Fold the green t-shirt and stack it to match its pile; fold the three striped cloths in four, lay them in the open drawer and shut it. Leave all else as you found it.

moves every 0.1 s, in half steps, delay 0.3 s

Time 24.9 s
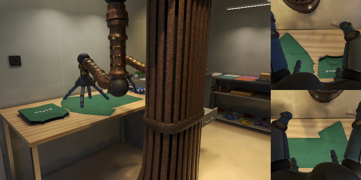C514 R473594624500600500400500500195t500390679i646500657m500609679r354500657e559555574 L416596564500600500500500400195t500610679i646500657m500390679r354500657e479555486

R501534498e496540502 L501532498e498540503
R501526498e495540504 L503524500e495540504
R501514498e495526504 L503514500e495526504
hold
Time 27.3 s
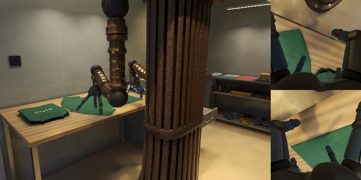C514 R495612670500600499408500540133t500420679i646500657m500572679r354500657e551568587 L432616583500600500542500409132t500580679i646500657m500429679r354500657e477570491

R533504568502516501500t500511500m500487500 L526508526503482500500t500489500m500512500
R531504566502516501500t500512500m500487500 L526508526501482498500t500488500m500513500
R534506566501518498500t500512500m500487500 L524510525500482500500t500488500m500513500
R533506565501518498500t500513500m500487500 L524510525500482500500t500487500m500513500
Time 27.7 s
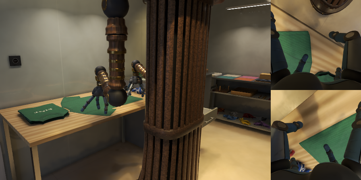C514 R501614684500600500414500551112t500428679i646500657m500560679r354500657e547566594 L437618588500600499553500415111t500572679i646500657m500441679r354500657e476569494

R531504566503518500500t500513500m500487500 L527508524501484498500t500487500m500513500
R530504561503518500500t500513499m500494499 L524508522503484500500t500487500m500506500
R519502536t500513499m500493499 L514506512t500487500m500506500
R506498509t500513500 Lt500487500m500504500
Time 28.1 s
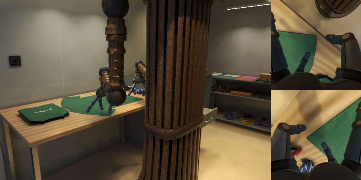C514 R510616701500600499423500564079t500444679i646500657m500543679r354500657e543563604 L444621595500600499566500425078t500556679i646500657m500458679r354500657e474569497

Rt500511500 L500496497501500498500t500497499m500503499
Rt500506498i498500502m500488496r502500501 L501498496t500492496i497500503m500514494r503500503
Rt500501500i499500500m500499500r501500500 Lt500497500i501500500m500501500r499500500
Rt500504499i499500501m500495498 Lt500495499i499500501m500506498r501500501
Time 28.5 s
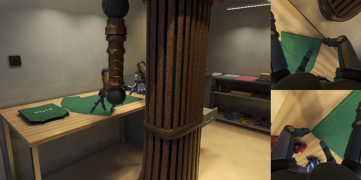C514 R514617710500600499428500570053t500461679i646500657m500534679r354500657e541561611 L447622599500600500571500430053t500539679i646500657m500466679r354500657e474569499

Rt500512496i495500504m500487494r505500504 Lt500489496i496500503m500514493r504500503
R498498496t500499500i501500499m500503501r499500499 L498500499t500500501i500500499m500496502r500500499
Rt500497502m500507503r498500499 Lt500500501i503500498m500499500r497500497
Lt500505503i509500492m500488505r491500492
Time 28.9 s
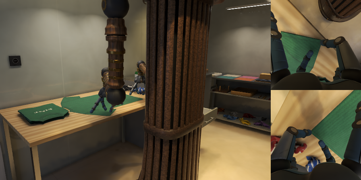C514 R514617710500600500428500570041t500467678i645500658m500528677r355500658e541561610 L447622599500600500572500430041t500533678i646500658m500472677r354500658e474569499

Li505500496
Lt500501501i502500498r495500496
R501502498500494500500 L500500497r498500498
R500512497500480500500 L500504497i501500499
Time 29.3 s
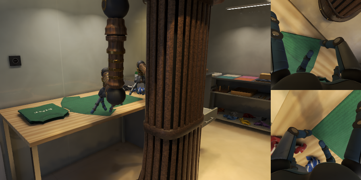C514 R513617710500600500428500569042t500468679i645500658m500530678r354500657e541561610 L447622599500600500572500430038t500531678i644500660m500473677r359500662e474569499

R500518497500468500500 L500508497i503500497
R500518497500466500500 L501510496
R500518497500466500500 L501510496
R501518496502468501500 L501510498
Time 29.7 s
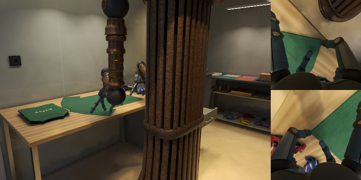C514 R513619710500600500423500564044t500468679i646500658m500532679r354500657e542561610 L447623599500600500572500430043t500532679i643500660m500469679r354500657e474569499

R501518496502468501500 L501508498
R500518497500466500500 L500508497
R500516497500474500500 L500510497
R501512498 L500512497
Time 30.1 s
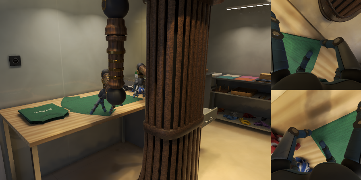C514 R513623710500600500409500542044t500468679i646500658m500532679r354500657e543561610 L447625599500600500572500430043t500532679i644500660m500469679r354500657e474569499

R500510497 L500512497
R500510497 L500512497
R500508497 L500508497
hold
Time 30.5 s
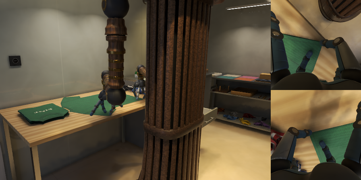C514 R513628710500600500403500524044t500468679i646500658m500532679r354500657e544562610 L447628599500600500572500430043t500532679i644500660m500469679r354500657e474569498

L502502497
Lm500499501
hold
R500500497
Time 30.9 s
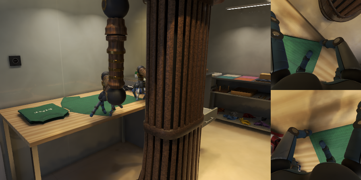C514 R513629710500600500403500525044t500468679i646500658m500531679r354500657e544561610 L447629599500600500572500430043t500532679i644500660m500469678r354500657e474569498

R500502497 L500504497m500498501
R500504497 L500506497
Rm500501501 Lm500498502
R502504497 L502506497m500497502
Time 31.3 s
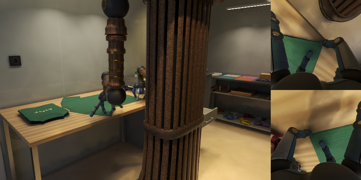C514 R513629710499600500403499525044t500468679i646500658m500531678r354500657e544562610 L447629599500600500572500430043t500532679i644500660m500469678r354500657e474569498

hold
hold
Rt500505500m500496501 Lt500495500i502500498m500503501
R500504497
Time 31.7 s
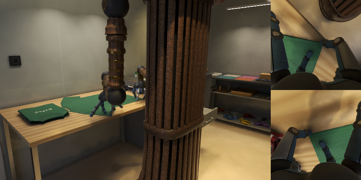C514 R513630710499600500403499525043t500468679i646500658m500531678r354500657e544561610 L447629599500600501572501430043t500532679i644500660m500469678r354500657e474569498

Rt500505500 Lt500495500m500504501
Rt500501500m500499500 L501506496t500496500m500504501
Rt500510495i497500503m500487494r502500502 Lt500490495i502500498m500513494r503500503
Rt500519490i494500505m500474486r506500505 Lt500479489i498500501m500528484r507500506
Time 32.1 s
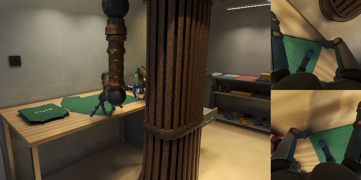C514 R513629710499600500403499525040t500470679i646500658m500530679r354500657e544562610 L447629599500600501572501430039t500530679i643500660m500471678r354500657e474569498

Rt500526484i492500506m500463476r508500507 Lt500472482i495500504m500538473r507500506
Rt500522486i492500506m500469477r508500507 Lt500478485i493500505m500531477r508500506
Ri492500506m500478484r508500506 Lt500484489i495500504m500523483r508500506
Ri492500505r508500506 Li496500503r508500506
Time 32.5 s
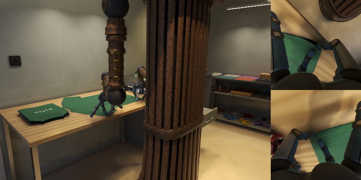C514 R513630710499600500403499525015t500482675i643500660m500517674r356500659e544562610 L447630599500600500572500430012t500517674i641500662m500485673r356500659e474569498

Rt500516489i492500505m500476483r508500505 Lt500483488m500524482r508500505
Rt500521487i492500505m500474482r508500505 Lt500479487i499500500m500526481r508500505
Rt500522487i492500505m500474482r507500504 Lt500478486i499500501m500526481r508500505
Rt500524486i492500504m500472480r507500504 Lt500477486m500527480r508500505
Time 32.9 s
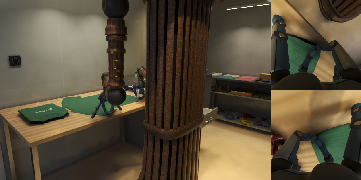C514 R513630710500600500403500525000t500489672i633500667m500507668r366500667e544562610 L447630599500600500572500430000t500512673i631500670m500493669r366500667e474569498

Rt500526483i492500504m500470477r507500504 Lt500477484i496500502m500529478r508500505
Rt500527482i493500504m500469476r506500503 Lt500476483i498500501m500530477r506500503
Rm500468474 Li498500501m500531476
Ri496500502m500467473r503500501 Lt500476482i496500502m500531475
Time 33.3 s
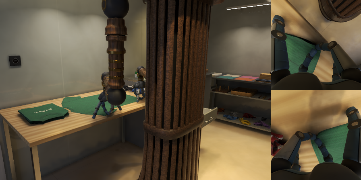C514 R513630710500600500403500525000t500489675i624500673m500506671r374500672e544562610 L447630599500600500572500430000t500511675i630500671m500492671r375500673e474569498

R501492498t500526480m500466472r503500501 L501494498r502500501
R501486498r503500501 L501486498r503500501
R501482498r503500501 L500484497i496500502
R501482496 L500484497
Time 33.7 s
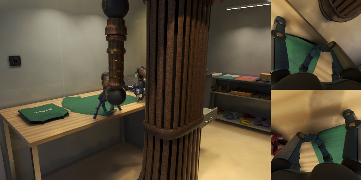C514 R513630710500600500403500525000t500490676i617500676m500507674r381500676e544562610 L447630599500600500572500430000t500511675i626500672m500492673r381500676e474569498

R501482496 L500484497i497500501r501500500
R500482497 L500484497i497500501
R498482499 L500484497i497500501
R500484497 L501482498i496500501
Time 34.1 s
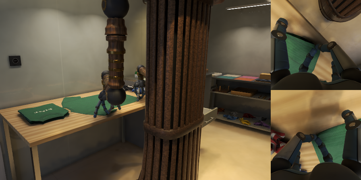C514 R513627710500600500403500525000t500490676i615500677m502506673r384500677e544562610 L447627599500600500572500430000t500511675i621500675m500492673r384500677e474569498

R500484497 L501482498
R501482498 L500484497
hold
L500496497
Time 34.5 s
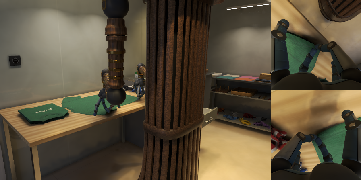C514 R513624710500600500403500525000t500490676i615500677m502506673r385500677e544562610 L447624599500600500572500430000t500511675i618500676m500492673r385500677e474569499

R500498497
hold
hold
hold
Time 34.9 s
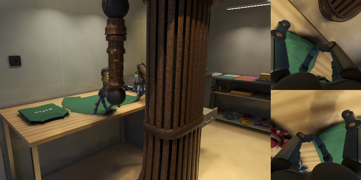C514 R513622710500600500403500525000t500490676i615500677m502506673r385500677e544561610 L447622599500600500572500430000t500511675i615500677m500492673r385500677e474569499

hold
hold
hold
R508496489 L510498490
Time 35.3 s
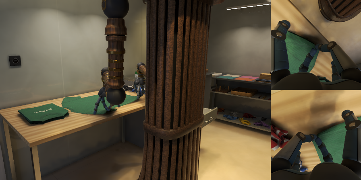C514 R513622710500600500403500525000t500490676i615500677m502506673r385500677e543561610 L447622599500600500572500430000t500511675i615500677m500492673r385500677e474569499

R518496478 L519498479
R523496475 L523498475
R523496475 L523498475
R521496478 L521500478
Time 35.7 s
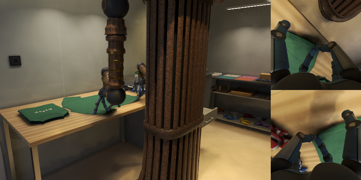C514 R514622709500600500403500525000t500490676i615500677m502506673r385500677e544562609 L448622598500600500572500430000t500511675i615500677m500492673r385500677e474569498

R521498478 L519500477
R521496478 L519498477
R522498476 L522500476
R522496476 L522498476
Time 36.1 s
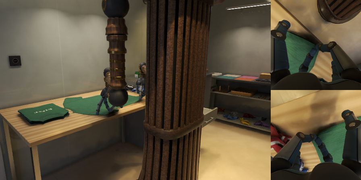C514 R519621704499600500403499525000t500490676i615500677m502506673r385500677e547564604 L453621593500600500572500430000t500511675i615500677m500492673r385500677e477569493

R522496476 L521498478
R522498476 L521500478
R521496478 L521498478
R521496478 L522498476
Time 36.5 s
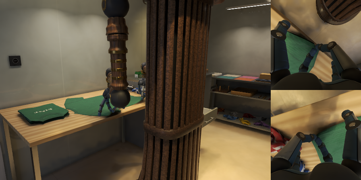C514 R524621699499600500403499525000t500490676i615500677m502506673r385500677e550566600 L457621588500600500572500430000t500511675i615500677m500492673r385500677e480570488

R521496478 L522498476
R522498476 L522498476
R522498476 L522500476
R521496478 L521498478
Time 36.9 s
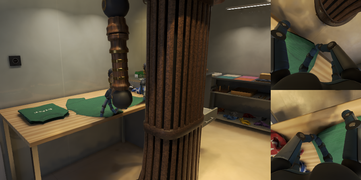C514 R528621695500600500403500525000t500490676i615500677m502506673r385500677e553567595 L461621584500600500572500430000t500511675i615500677m500492673r385500677e483569483

R521496478 L521498478
R521496478 L521498478
R520496475 L520500475
R520498475 L520500475
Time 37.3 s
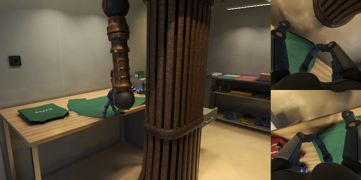C514 R533620690499600500403499525000t500490676i615500677m502506673r385500677e556568590 L467621579500600500572500430000t500511675i615500677m500492673r385500677e486569478

R521496478 L521498478
R521496478 L522498476
R519498479 L521498478
R513498485 L512500486
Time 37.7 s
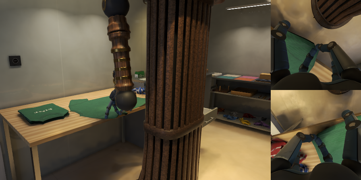C514 R537620686500600500403500525000t500490676i615500677m502506673r385500677e559569585 L471621575500600500572500430000t500511675i615500677m500492673r385500677e489568473

hold
hold
hold
L500498497
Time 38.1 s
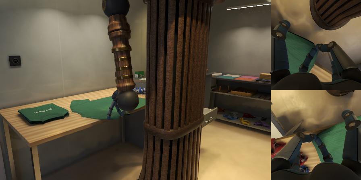C514 R542620682499600500403499525000t500490676i615500677m502506673r385500677e561569581 L476621571500600500572500430000t500511675i615500677m500492673r385500677e491567469

hold
L501498496
L501498496
hold
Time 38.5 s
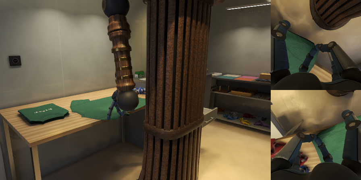C514 R542620682500600500403500525000t500490676i615500677m502506673r385500677e561569581 L475621571500600500572500430000t500511675i615500677m500492673r385500677e491567469

hold
hold
hold
hold
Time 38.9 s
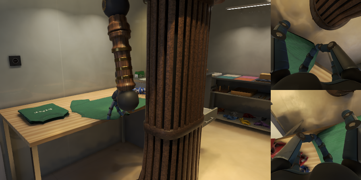C514 R542620682500600500403500525000t500490676i615500677m502506673r385500677e561569581 L476621571500600500572500430000t500511675i615500677m500492673r385500677e491567469

Le483502500
Le472504498
R500496497 Le476502500
Le478502499
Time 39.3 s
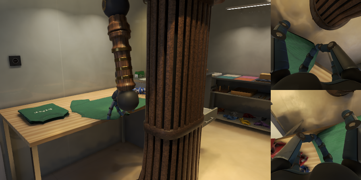C514 R542620682500600500403500525000t500490676i615500677m502506673r385500677e561569581 L476621571500600500572500430000t500511675i615500677m500492673r385500677e491567469

Le478502499
Le480502501
Le480500501
Le480500501
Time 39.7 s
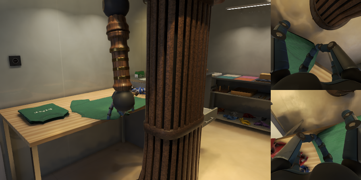C514 R542619682500600500403500525000t500490676i615500677m502506673r385500677e561569581 L475621571500600500572500430000t500511675i615500677m500492673r385500677e485568468

Le480500501
Le480502501
Le480500501
Le480500501
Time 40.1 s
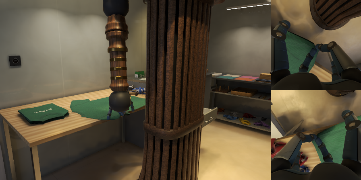C514 R542619682500600500403500525000t500490676i615500677m502506673r385500677e561569581 L476621571500600500572500430000t500511675i615500677m500492673r385500677e481568468

Le482500502
Le482500502
Le479500502
hold
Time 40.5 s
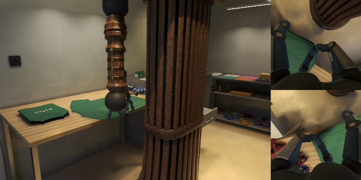C514 R542619682500600500403500525000t500490676i615500677m502506673r385500677e561569581 L476621571500600500572500430000t500511675i615500677m500492673r385500677e476568468

Le482500502
L500498497e474498501
Le476498503
Le479498502
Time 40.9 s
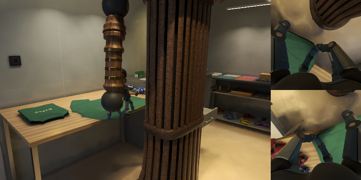C514 R542619682500600500403500525000t500490676i615500677m502506673r385500677e561569581 L476621571500600500572500430000t500511675i615500677m500492673r385500677e473568468

Le479500502
Le479498502
Le479498502
Le478498504
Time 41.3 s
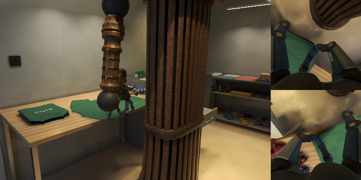C514 R542619682500600500403500525000t500490676i615500677m502506673r385500677e561569581 L475620571500600500572500430000t500511675i615500677m500492673r385500677e467567468

Le478498504
R501498498 Le478498504
Le477496505
Le475496504
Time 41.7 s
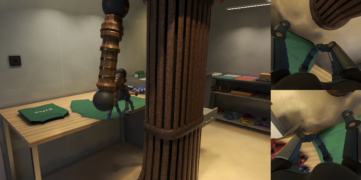C514 R542619682500600500403500525000t500490676i615500677m502506673r385500677e561569581 L475621570500600500572500430000t500511675i615500677m500492673r385500677e462567468

Le475496504
Le474496506
Le474496506
Le473494508
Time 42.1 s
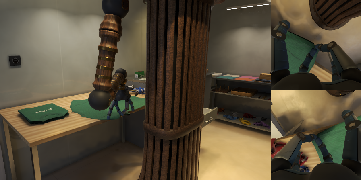C514 R542619682500600500403500525000t500490676i615500677m502506673r385500677e561569581 L475620571500600500572500430000t500511675i615500677m500492673r385500677e457566469

Le471494506
R500496497 L498490499e471494509
R500490497501504498500 L498474499e482496512
R498486499501506498500 L497464500e496500512
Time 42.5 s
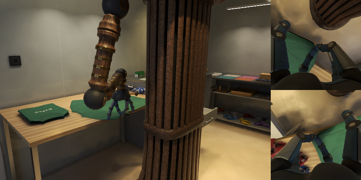C514 R542619682500600500403500525000t500490676i615500677m502506673r385500677e561569581 L475621571500600500572500430000t500511675i615500677m500492673r385500677e451565470

R497486500500506500500 L492462504e508504513
R496486502500506500500 L490460507e516506516
R497486505500506500500 L487462511e518506520
R494488505500506500500 L484464516
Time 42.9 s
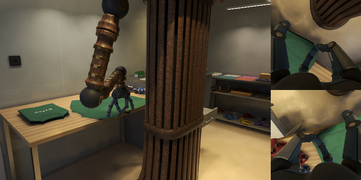C514 R542618682500600500404500527000t500490676i615500677m502506673r385500677e561569582 L475616571500600500572500430000t500511675i615500677m500492673r385500677e447564472

R491490506500506500500 L483466517
R491490506500506500500 L480470518e519508528
R493490507500506500500 L477474518e499502529
R493490507500504500500m498469473 L480478518e477496525
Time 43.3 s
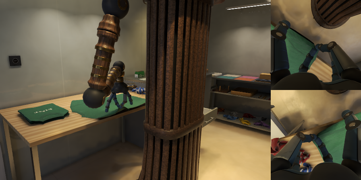C514 R541615683500600500405500532000t500490676i615500677m502505673r385500677e560569583 L472607574501600500572500430000t500511675i615500677m500492673r385500677e450566476

R490492507500504500500 L487488511502500501500e477494515
R487492508500506500500 L493496503
R492492504
hold
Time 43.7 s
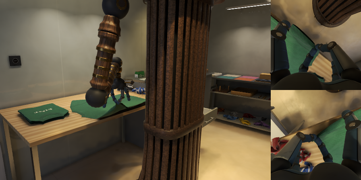C514 R539613685500600500407500536000t500490677i615500677m502504673r385500677e559569586 L467601578501600500571500430000t500511675i615500677m500492673r385500677e450566482

hold
hold
hold
hold
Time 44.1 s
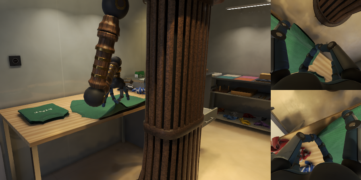C514 R537613686500600500408500538000t500490677i615500677m502504673r385500677e558568588 L466601579500600500572500430000t500511675i615500677m500492673r385500677e449566482

L501500498
hold
hold
hold
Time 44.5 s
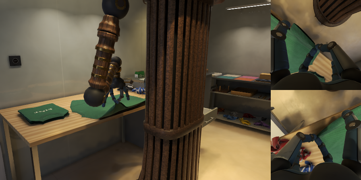C514 R537613686500600500408500538000t500490677i615500677m502504673r385500677e558568588 L466601579500600501572500430000t500511675i615500677m500492673r385500677e449566482

hold
hold
hold
R501500498 L500500497
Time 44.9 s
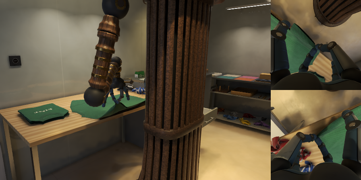C514 R537613686500600500408500538000t500490677i615500677m502504673r385500677e558568588 L467601579500600501572500430000t500511675i615500677m500492673r385500677e449566482

Re500492497 Le497490498
Re501482496 Le493480495
Re502474494 Le490472493
R500500497e503470495 L500502497e490466490
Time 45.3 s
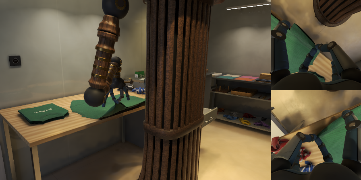C514 R537613686500600500408500538000t500490677i615500677m502504673r385500677e558568588 L466601579500600501572500430000t500511675i615500677m500492673r385500677e449566482

Re503466495 Le490462490
R501500498e502464494 Le490460490
R501498498502500501500e502462494 Le491458491
Re502462494 Le493458493
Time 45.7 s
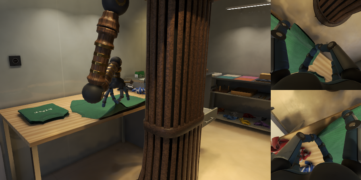C514 R537613686500600500408500538000t500490677i615500677m502504673r385500677e558563587 L466601579500600500572500430000t500511675i615500677m500492673r385500677e447560481

Re503464495 Le493460493
Re502468497 L500498497e495464494
Re501472498 Le496470495
Re500478500 Le497478498
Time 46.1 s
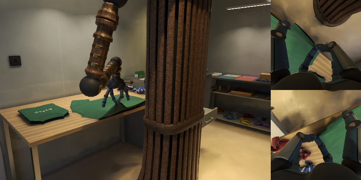C514 R537613687500600500408500538000t500490677i615500677m502504673r385500677e559555585 L466601579500600500572500430000t500511675i615500677m500492673r385500677e445551479

R500496497 L501496498
Re499492502 Le500492500
R501496498
hold
